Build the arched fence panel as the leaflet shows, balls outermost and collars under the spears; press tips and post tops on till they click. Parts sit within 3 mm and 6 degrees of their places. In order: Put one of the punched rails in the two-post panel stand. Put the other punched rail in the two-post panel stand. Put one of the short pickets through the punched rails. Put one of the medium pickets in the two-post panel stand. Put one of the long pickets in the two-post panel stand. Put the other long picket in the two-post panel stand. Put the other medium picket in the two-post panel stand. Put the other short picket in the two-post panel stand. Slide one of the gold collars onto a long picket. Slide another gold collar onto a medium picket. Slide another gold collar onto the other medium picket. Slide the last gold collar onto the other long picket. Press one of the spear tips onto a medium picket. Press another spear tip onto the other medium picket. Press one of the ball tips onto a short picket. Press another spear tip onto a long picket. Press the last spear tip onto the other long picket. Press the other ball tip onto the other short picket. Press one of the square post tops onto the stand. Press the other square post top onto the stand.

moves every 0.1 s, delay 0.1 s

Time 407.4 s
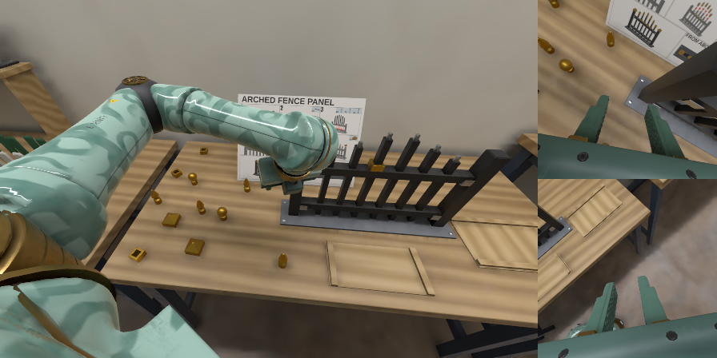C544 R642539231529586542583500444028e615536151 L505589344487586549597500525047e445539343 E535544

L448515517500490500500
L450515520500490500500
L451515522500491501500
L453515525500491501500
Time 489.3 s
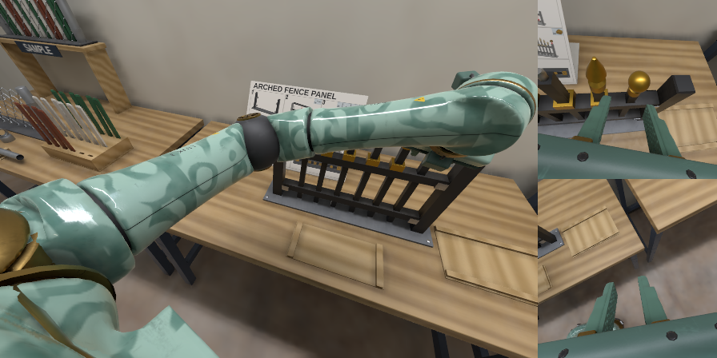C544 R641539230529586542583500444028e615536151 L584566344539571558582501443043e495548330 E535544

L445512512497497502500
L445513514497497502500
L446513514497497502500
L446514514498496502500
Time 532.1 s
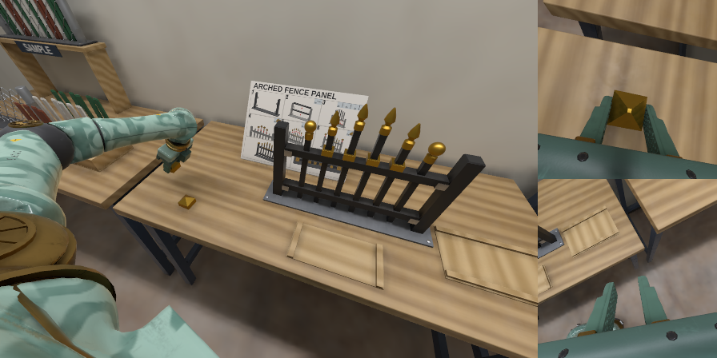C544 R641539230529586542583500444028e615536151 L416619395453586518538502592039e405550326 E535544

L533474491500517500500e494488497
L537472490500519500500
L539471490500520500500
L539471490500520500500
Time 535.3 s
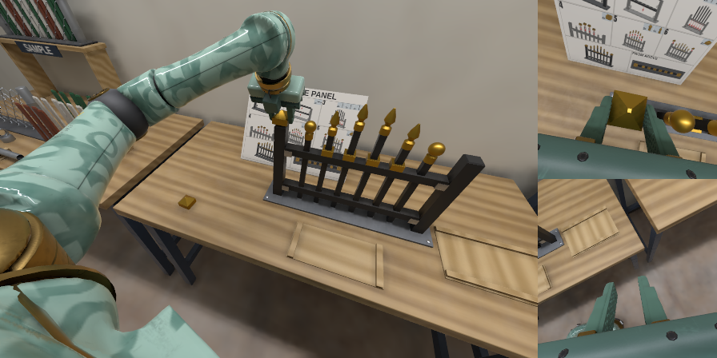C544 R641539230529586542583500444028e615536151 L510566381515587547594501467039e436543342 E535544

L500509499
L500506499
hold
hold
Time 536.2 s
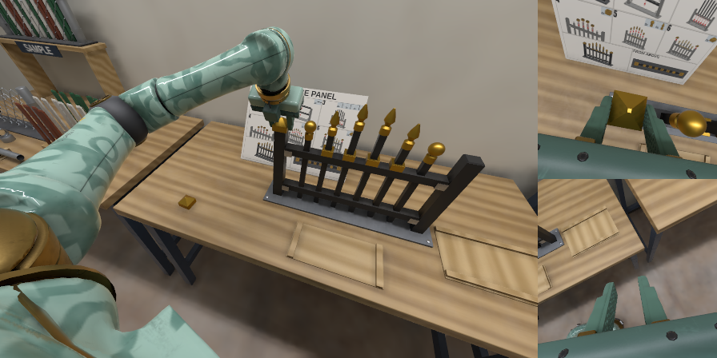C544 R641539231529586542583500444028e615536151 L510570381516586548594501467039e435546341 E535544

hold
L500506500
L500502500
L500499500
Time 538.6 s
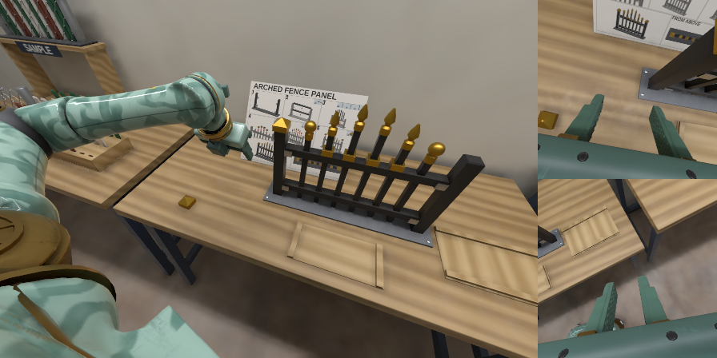C544 R641539230529586542583500444028e615536151 L479586367518587547593501464059e402544325 E535544

L459534501500501500500
L459533502500501500500
L459533501500501500500
L459534501500501500500
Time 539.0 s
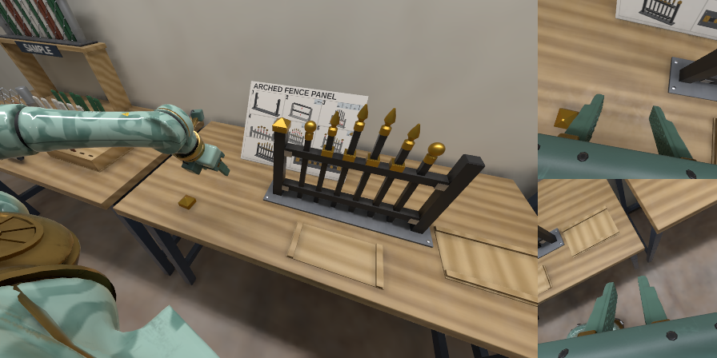C544 R641539230529586542583500444028e615536151 L462600368518587546593501462059e390536313 E535544

L460534501500502499500
L460534501e492491486
L460533501500501500500e494495489
L464529501500501500500
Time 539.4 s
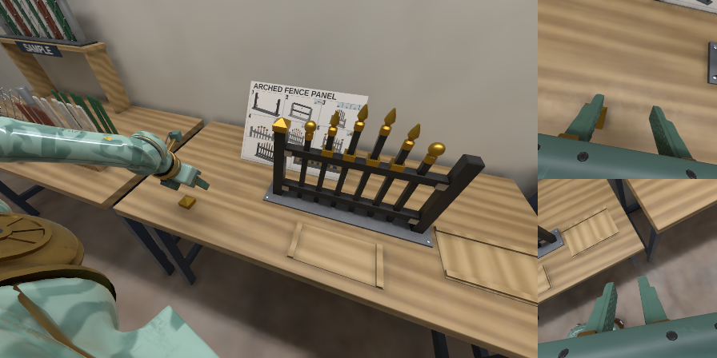C544 R641539230529586542583500444028e615536151 L445614368520587546592500460059e385530305 E535544

L469525500
L482514500
hold
hold
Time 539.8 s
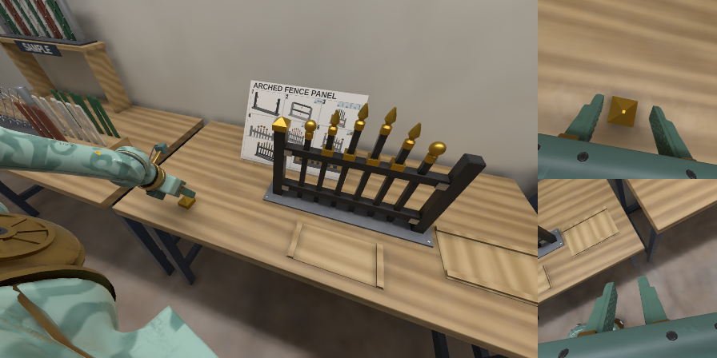C544 R641538230529586542583500444028e616536151 L434622368520587545591500459059e384529303 E535544

hold
hold
hold
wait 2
L499511499
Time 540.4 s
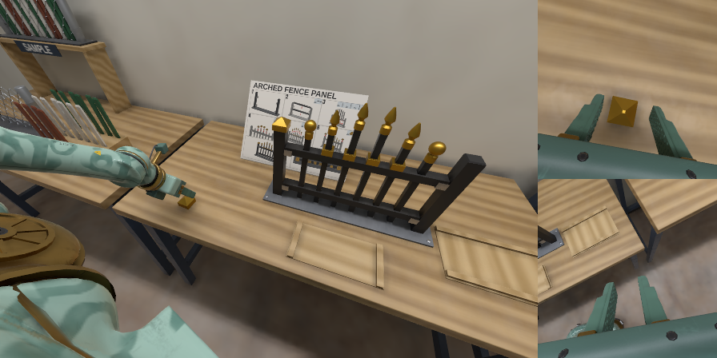C544 R641538230529586542583500444028e615536151 L434622368520587545591500459059e384529303 E535544

L498522499
L499526499
L499523499
L500514499
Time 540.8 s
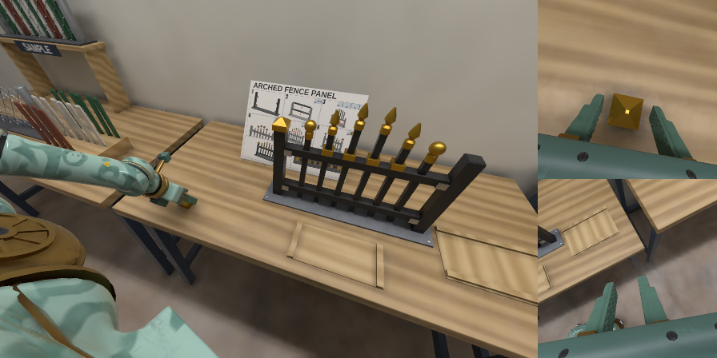C544 R641538230529586542583500444028e615536151 L434631367520587545591500459059e385532306 E535544

L500505499
hold
hold
L500499500500500501460
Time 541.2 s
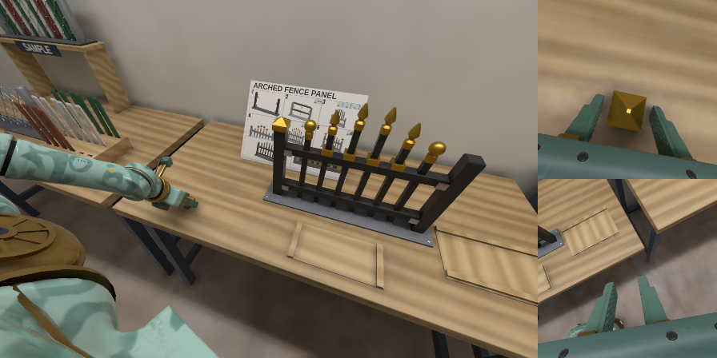C544 R641538230529586542583500444028e615536151 L434633367520587545591500459059e386534307 E535544

L500499500500500501460
L500500500500500500460
hold
L499497500
L499485500
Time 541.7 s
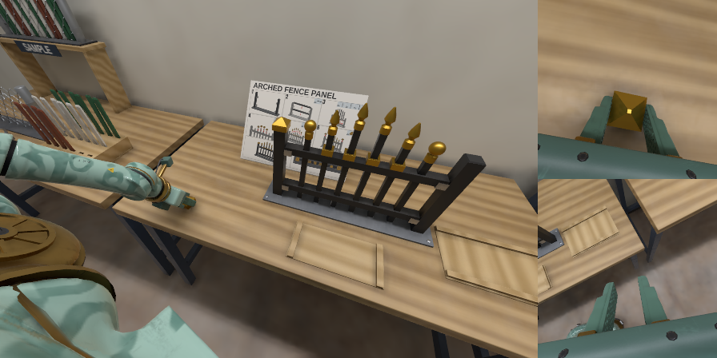C544 R641538230529586542583500444028e615536151 L434633367520587545591501459039e386534308 E535544

L500472500
L501465499
L500466500e494483487
L500478500e495491490
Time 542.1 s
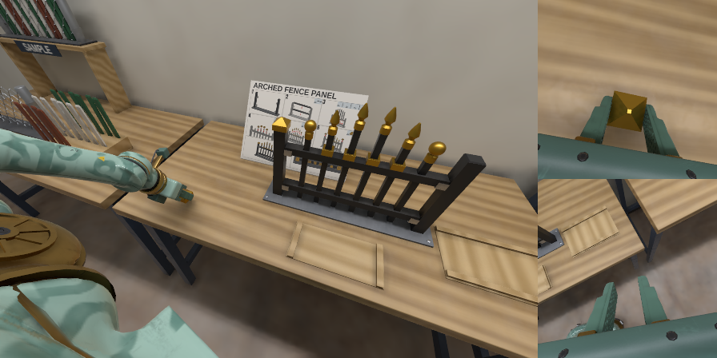C544 R641538230529586542583500444028e615536151 L434624367519587545591501459039e385529304 E535544

hold
hold
hold
B500500499
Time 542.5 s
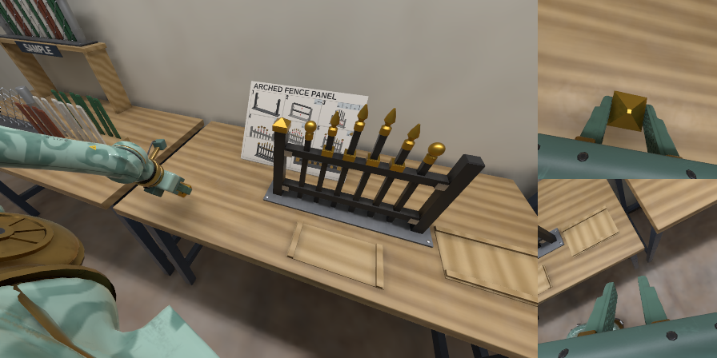C544 R641539230529586542583500444028e615536151 L434619368520587545591501459039e384527302 E535544

B500500490
B500500473
B500499455
B501499443
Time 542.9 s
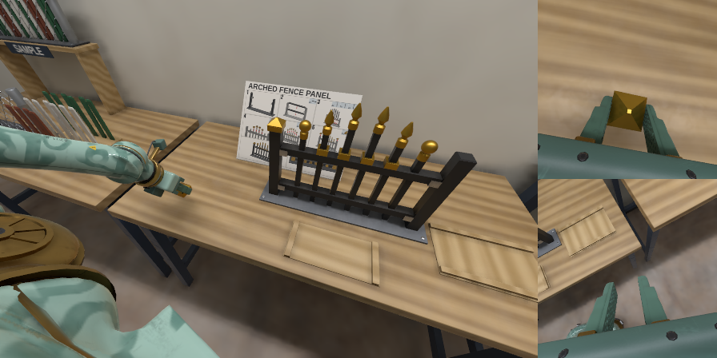C544 R642539230529586542583500444028e616536151 L434619367520587545591500459039e384527301 E535544

B501500439
B500500442
B500500452
B500500469
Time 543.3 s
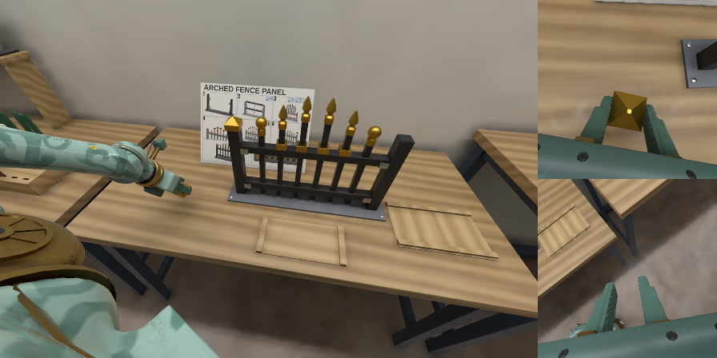C544 R641539230529586542583500444028e615536151 L434619367519587545591501459039e384527302 E535544

hold
hold
hold
hold
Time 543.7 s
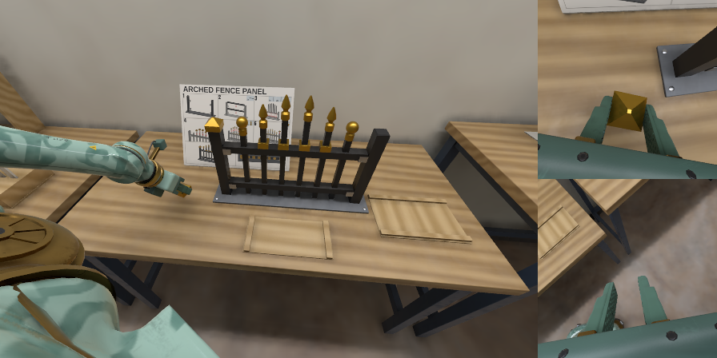C544 R641539230529586542583500444028e615536151 L434619368520587545591501459039e384527302 E535544

L511492493500499500500
L522484486500498500500
L532477481500497500500
L538474479500497500500
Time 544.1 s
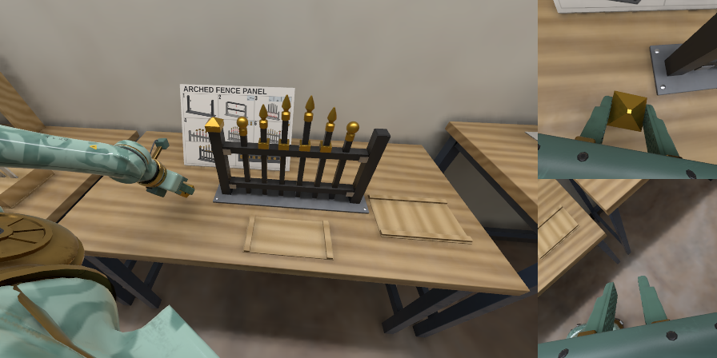C544 R641539230529586542583500444028e615536151 L439616365519587546592501461039e384527301 E535544

L542474481500497500500
L544475484500497500500
L546476487500497500500
L547477489500497500500
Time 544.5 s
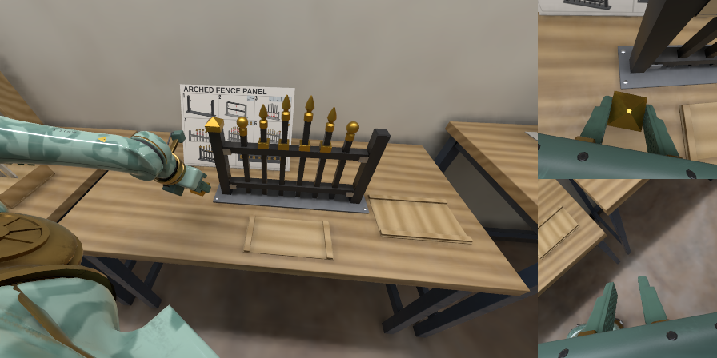C544 R641539230529586542583500444028e615536151 L456605358516587547594501465039e385530306 E535544

L548478492500496500500
L549479494500496500500
L549480497500497500500e546530540
L550481500500497500500
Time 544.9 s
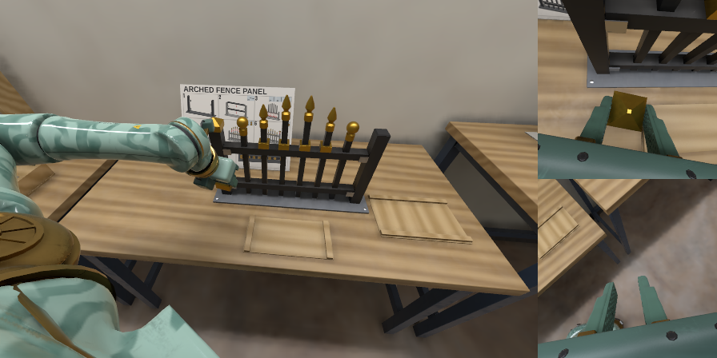C544 R641539230529586542583500444028e615536151 L476596354514587548595501470039e397544320 E535544

L550481502500497500500
L550482502500496500500
L550483503500496500500
L550483503501497500500
